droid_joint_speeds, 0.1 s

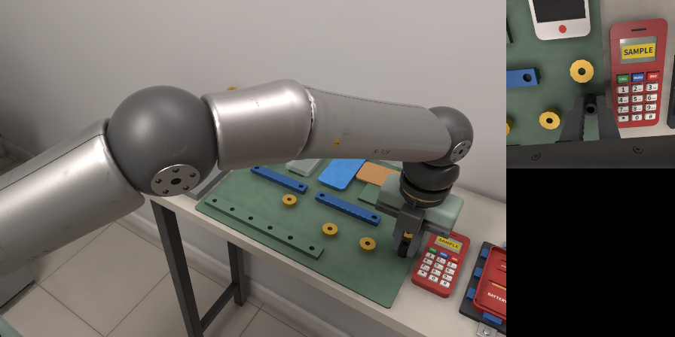R joints 44 60 15 54 -14 67 -31, 589 -419 880, 0 0 -100, 0 -100 0, 14. Torso joints 500. Base. Camera 98 -479 1439, 60 45 -66, 57 -82 -4

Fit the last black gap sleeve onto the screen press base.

[0.00, -0.11, 0.01, -0.03, 0.02, 0.13, -0.01, 0.92, 0.001, 0.000, 0.000, 0.00]
